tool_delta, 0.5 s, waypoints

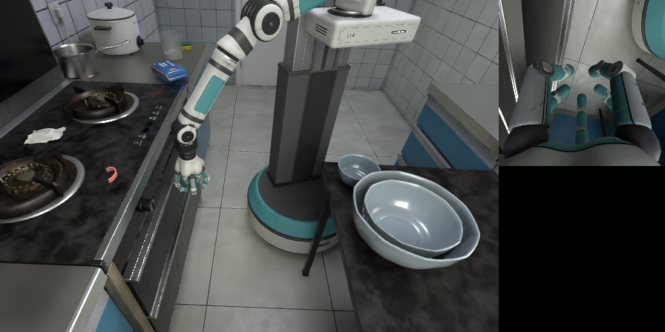R -199 740 730, 0 100 0, 79 0 -61, 46, tips 0 -32 146, 29 -9 147, 18 24 146, -18 25 146, -29 -9 147. Camera 906, 2 66 75, 100 -2 0

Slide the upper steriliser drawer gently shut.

R495493499500500500499t500501500i501500500m500500500r500500500l500500500
